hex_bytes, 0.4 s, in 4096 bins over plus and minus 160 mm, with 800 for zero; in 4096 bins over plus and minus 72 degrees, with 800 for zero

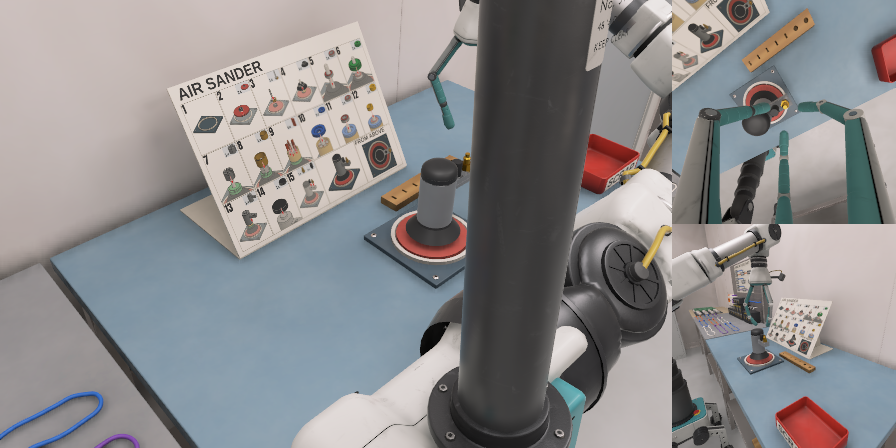R 212 500 888, 0 100 0, 94 0 -33, 50, tips 0 -31 200, 27 15 199, -27 16 199. Base. Camera 705, -1 62 79, 100 1 0

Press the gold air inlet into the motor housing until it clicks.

80380D7718027FC7FFB80800800800800800800800800800800800800
